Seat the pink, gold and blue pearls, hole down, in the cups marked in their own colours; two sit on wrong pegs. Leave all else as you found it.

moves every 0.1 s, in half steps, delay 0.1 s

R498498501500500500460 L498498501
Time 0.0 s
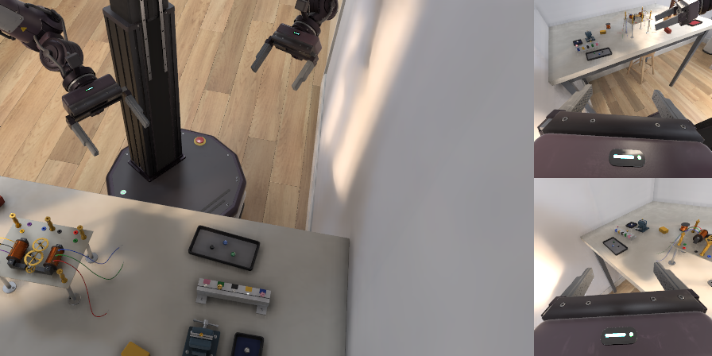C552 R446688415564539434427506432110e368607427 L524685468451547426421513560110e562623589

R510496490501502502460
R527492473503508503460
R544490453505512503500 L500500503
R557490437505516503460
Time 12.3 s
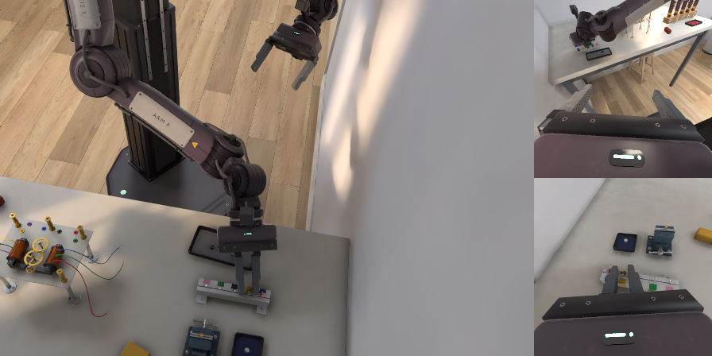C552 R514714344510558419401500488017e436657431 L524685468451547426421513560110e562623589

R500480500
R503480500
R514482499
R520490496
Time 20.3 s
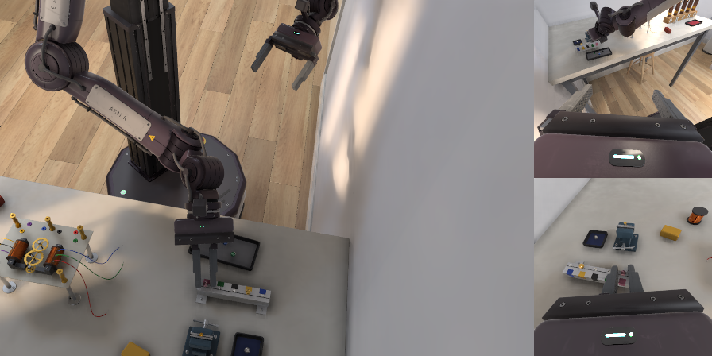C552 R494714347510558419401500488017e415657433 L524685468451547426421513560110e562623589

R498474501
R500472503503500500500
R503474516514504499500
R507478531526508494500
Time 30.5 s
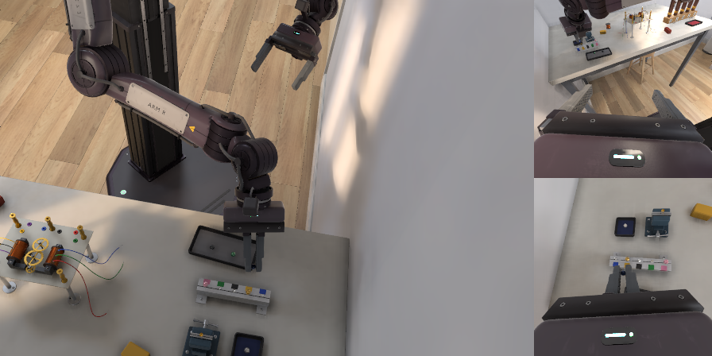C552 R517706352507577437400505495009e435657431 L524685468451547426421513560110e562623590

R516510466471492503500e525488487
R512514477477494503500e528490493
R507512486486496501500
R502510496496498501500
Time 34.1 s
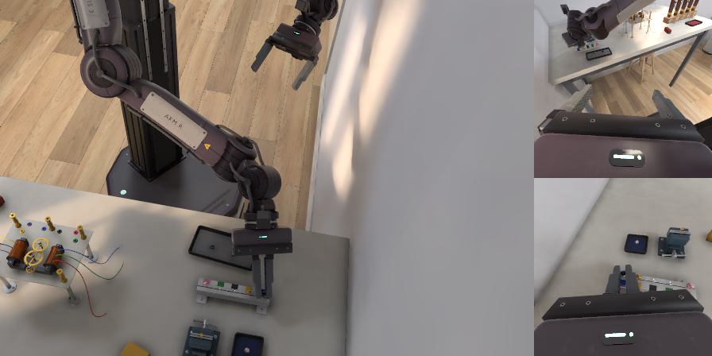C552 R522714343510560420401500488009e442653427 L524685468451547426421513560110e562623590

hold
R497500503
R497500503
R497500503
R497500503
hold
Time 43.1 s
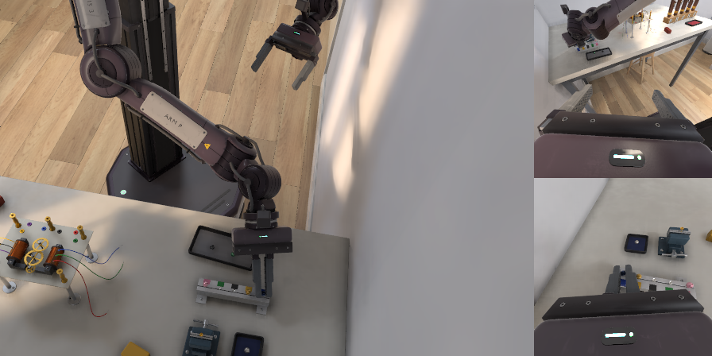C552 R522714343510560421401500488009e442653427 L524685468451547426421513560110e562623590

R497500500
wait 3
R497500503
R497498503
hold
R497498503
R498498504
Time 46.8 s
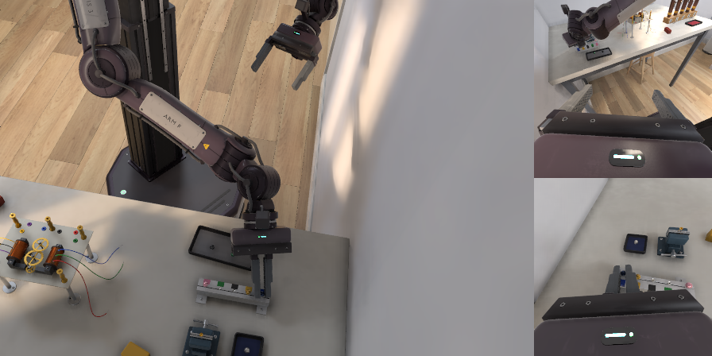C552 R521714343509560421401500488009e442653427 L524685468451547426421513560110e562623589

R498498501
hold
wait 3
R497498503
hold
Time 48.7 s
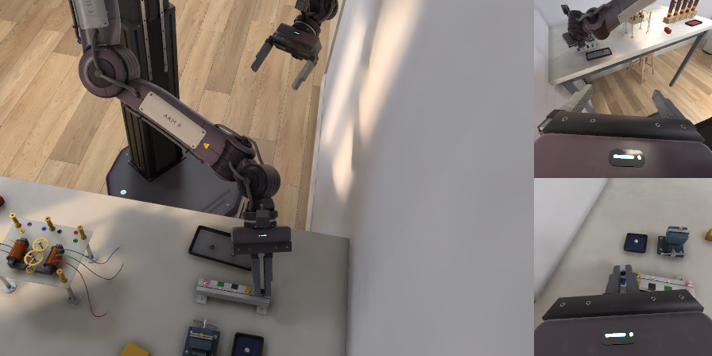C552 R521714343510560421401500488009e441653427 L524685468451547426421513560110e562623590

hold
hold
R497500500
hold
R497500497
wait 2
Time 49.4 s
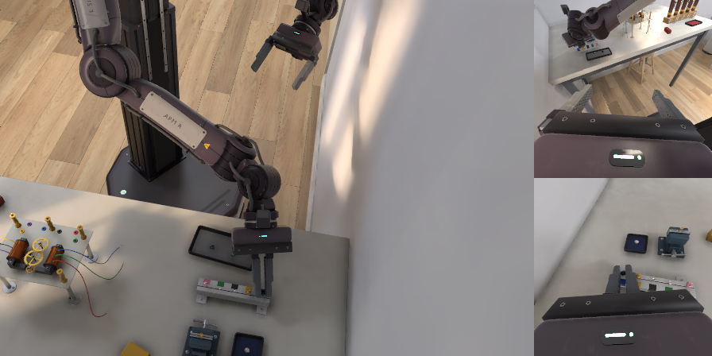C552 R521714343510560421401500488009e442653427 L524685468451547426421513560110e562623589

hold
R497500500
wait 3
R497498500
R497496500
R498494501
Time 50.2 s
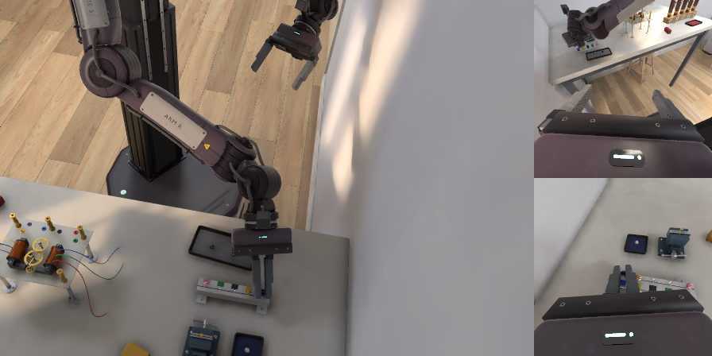C552 R521714342510560421401500488009e442653427 L524685468451547426421513560110e562623589

R498492501
R500492503
R498494504
R498496504
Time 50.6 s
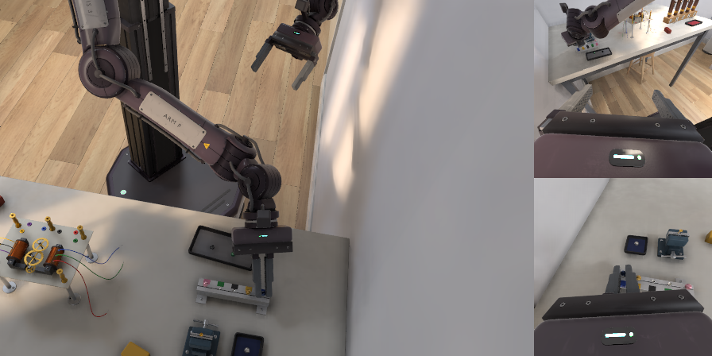C552 R522712343510560421401500488009e441653427 L524685468451547426421513560110e562623590

hold
hold
R500500500
R501500502
hold
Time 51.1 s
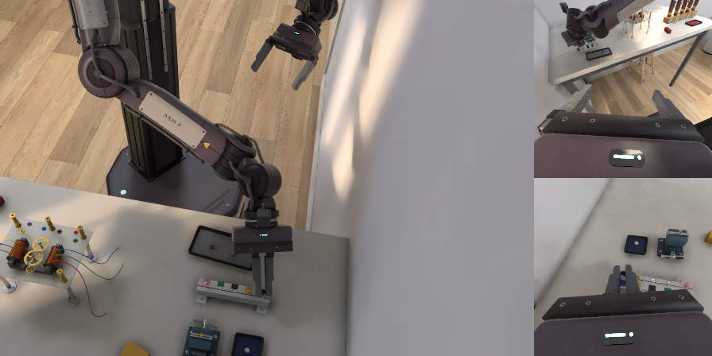C552 R522713343510560421401500488009e441653427 L524685468451547426421513560110e562623590

hold
hold
R497500503
hold
hold
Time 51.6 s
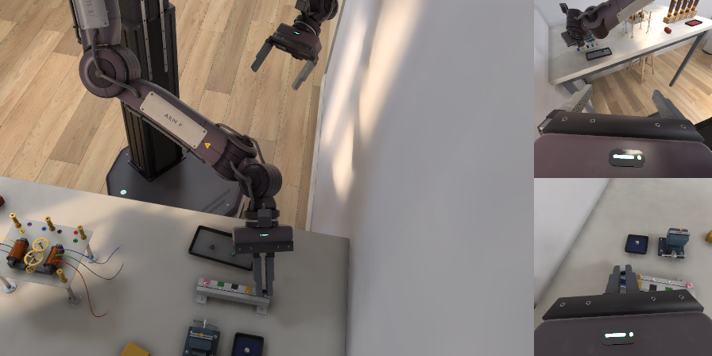C552 R522713343510560421401500488009e442653427 L524685468451547426421513560110e562623590

hold
R497500500
hold
R498500501
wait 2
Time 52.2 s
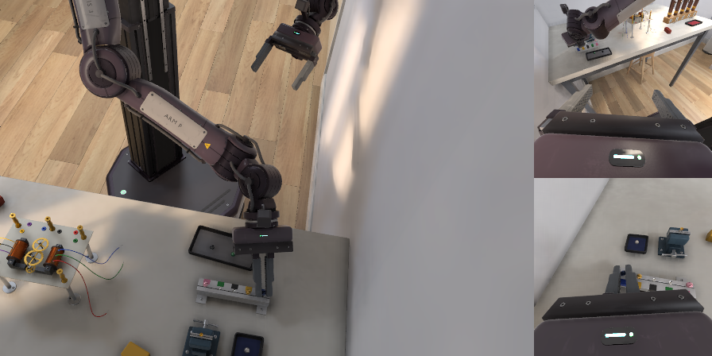C552 R522713343509560421401500488009e442653427 L524685468451547426421513560110e562623590

hold
hold
R497500500
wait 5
R498500501
hold
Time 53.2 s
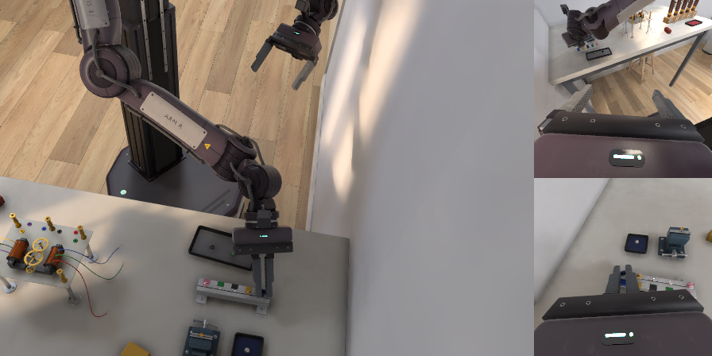C552 R522714343510560421401500488009e442653427 L524685468451547426421513560110e562623590

hold
R497498500
hold
hold
R497500500
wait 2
R496498501
R494496502
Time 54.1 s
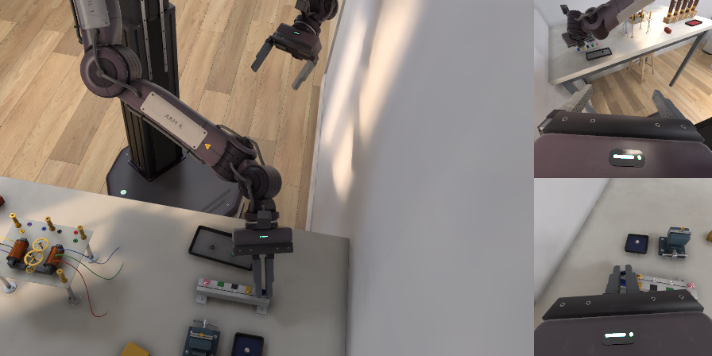C552 R522714343510560421401500488009e442653427 L524685468451547426421513560110e562623590

hold
R498500501
hold
hold
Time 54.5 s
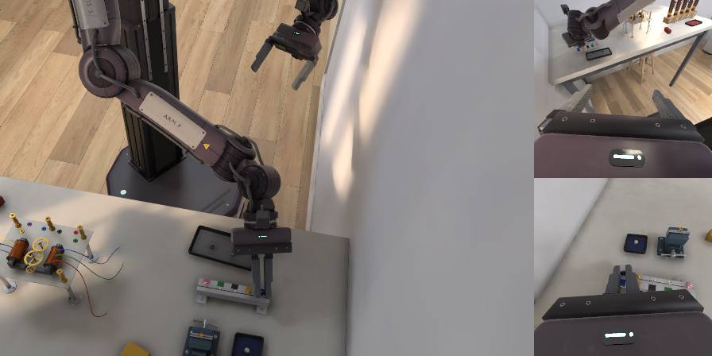C552 R521714343509560421401500488009e442653427 L524685468451547426421513560110e562623590

hold
hold
R499500498
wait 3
R497500500
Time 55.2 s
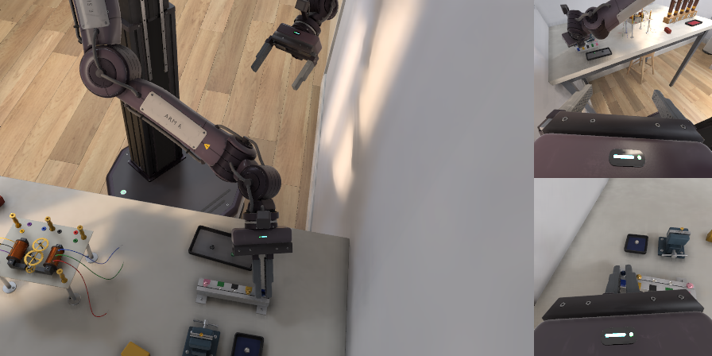C552 R522714343510560421401500488009e442653427 L524685468451547426421513560110e562623590

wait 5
R497498500
hold
hold
R497500503
hold
hold
hold
hold
R497500503
hold
R497500503
R498500504
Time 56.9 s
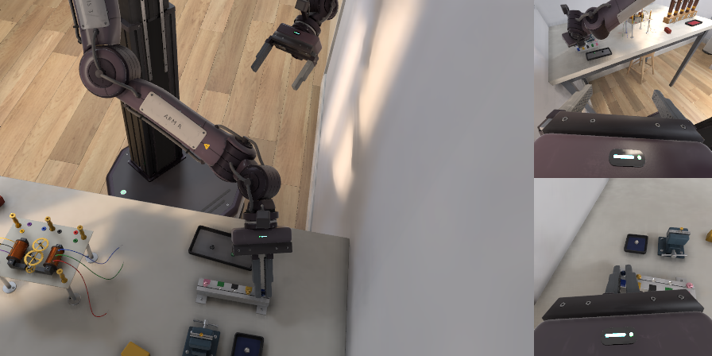C552 R521714343510560420401500488009e442653427 L524685468451547426421513560110e562623590

hold
hold
R497500503
hold
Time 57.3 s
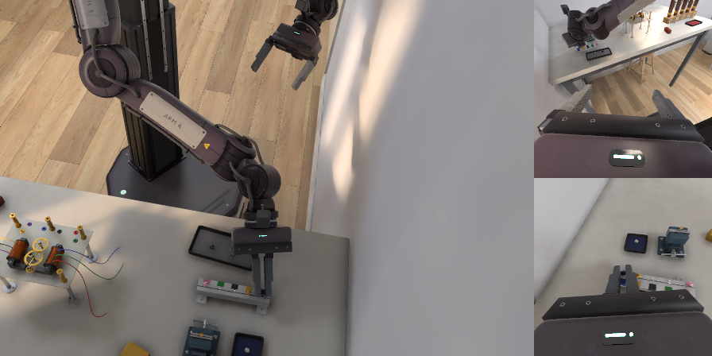C552 R521714343509560421401500488009e442653427 L524685468451547426421513560110e562623590

R497500500
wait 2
R497498497
R497496497
hold
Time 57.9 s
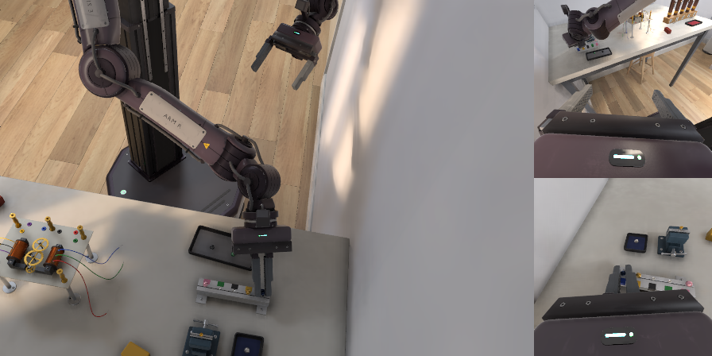C552 R521714343509560421401500488009e441653427 L524685468451547426421513560110e562623590

R499498498
hold
R498500501
hold
R500498500
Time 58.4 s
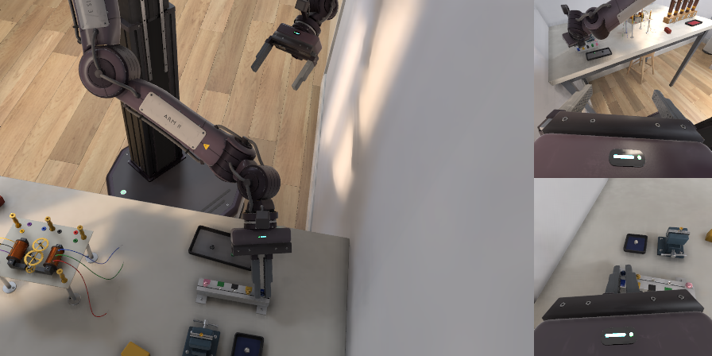C552 R521714343509560421401500488009e442653427 L524685468451547426421513560110e562623590

hold
hold
R499498498
hold
hold
hold
R500498497
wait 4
R499500498
R497500500
R498500501495500507500
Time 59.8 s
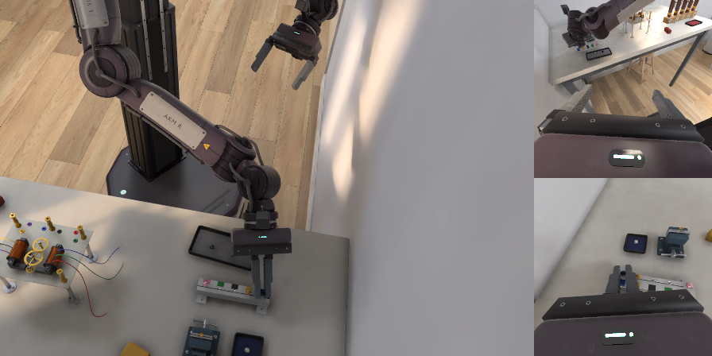C552 R521714343509560421401500488009e442653427 L524685468451547426421513560110e562623589

R498500501490500513500
R498500501490500516500
R498500501490500516500
R498500501488498517500
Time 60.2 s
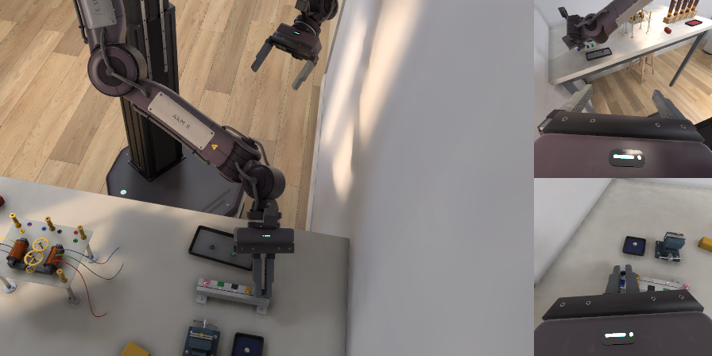C552 R521714343503555417401489489009e446652427 L524685468451547426421513560110e562623589

R498500501490498516500
R498500501495500509500
hold
hold
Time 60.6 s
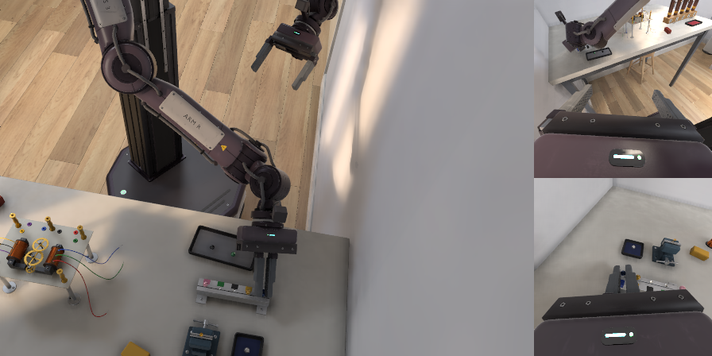C552 R521714343499550413403479489009e451650427 L524685468451547426421513560110e562623589

hold
R498502501
hold
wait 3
R500500500
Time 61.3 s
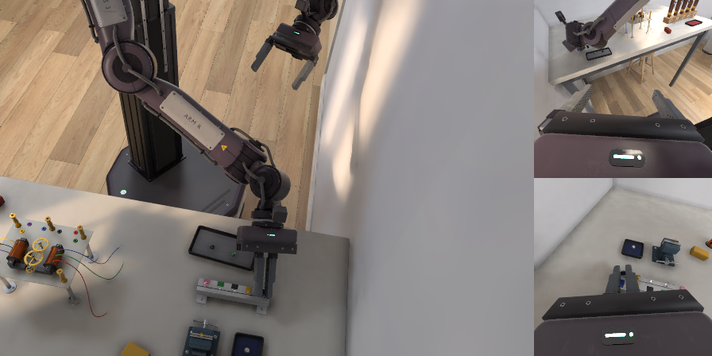C552 R521714343499550413403479489009e451650427 L524685468451547426421513560110e562623589

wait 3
R500500500500500500510
R498500501499500498508
hold
R497498500
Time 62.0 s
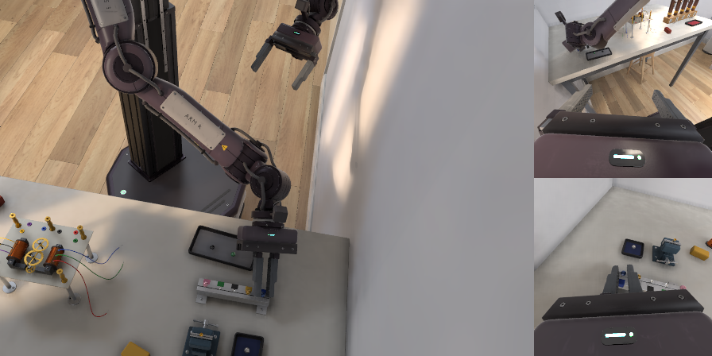C552 R522714343499550413403479490019e452650427 L524685468451547426421513560110e562623589

hold
hold
hold
hold
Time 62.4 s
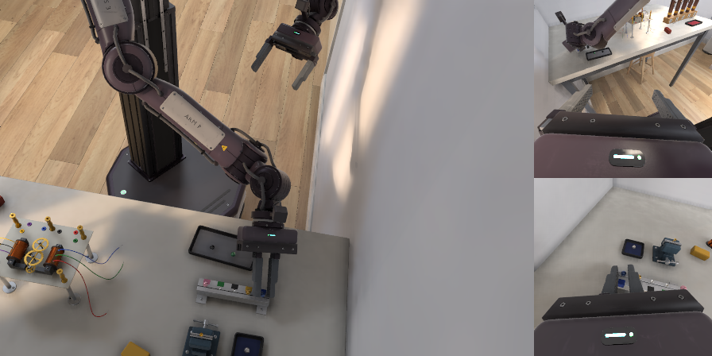C552 R521714343499550413403479490017e451650427 L524685468451547426421513560110e562623590

hold
R497490500
R498476504e493500498
R497448518e475502492
R498426538502500496500
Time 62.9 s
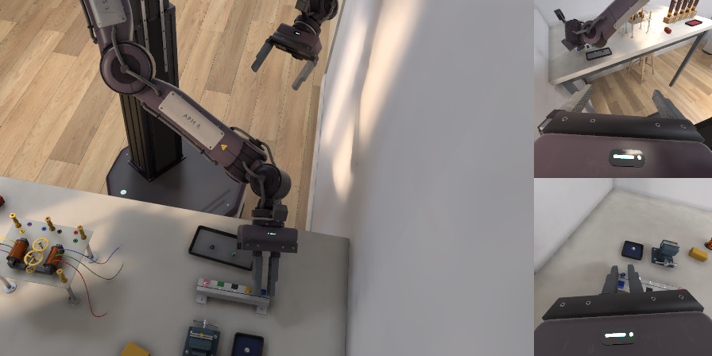C552 R521712343499550413403479490017e450650426 L524685468451547426421513560110e562623590

R499426558505500488500
R500440572509498480500
R500454570511500475500
R499468558511500478500
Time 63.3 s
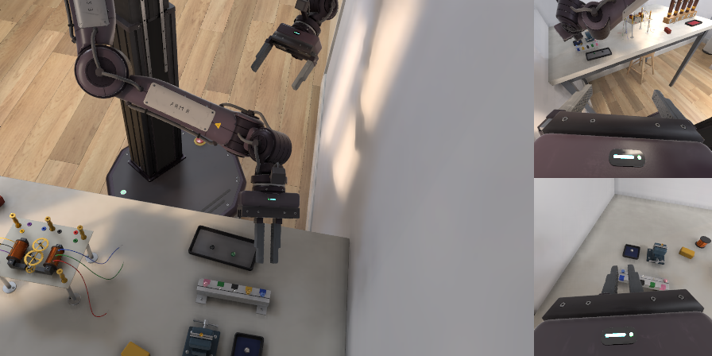C552 R522697355504553415401489488017e438651423 L524685468451547426421513560110e562623590

R498484533507500486500
R499494508
hold
hold
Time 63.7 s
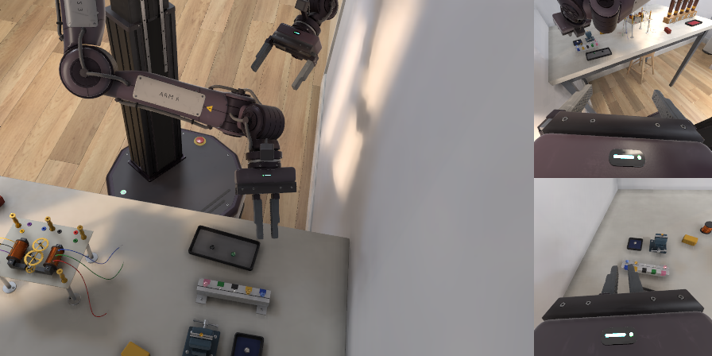C552 R521693363510557419401500488017e433652423 L524685468451547426421513560110e562623589

hold
hold
R497498503
hold
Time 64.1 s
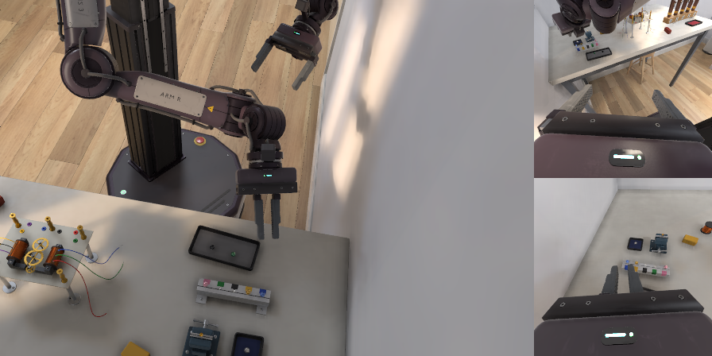C552 R522693363510557419401500488017e434652423 L524685468451547426421513560110e562623589

hold
R498500501
hold
hold
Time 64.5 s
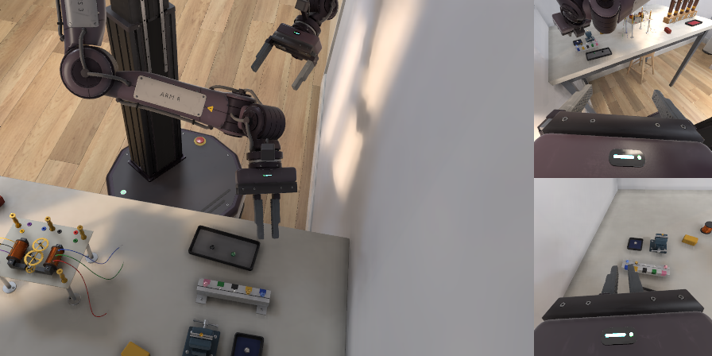C552 R522693363510557418401500488017e434652423 L524685468451547426421513560110e562623590

done
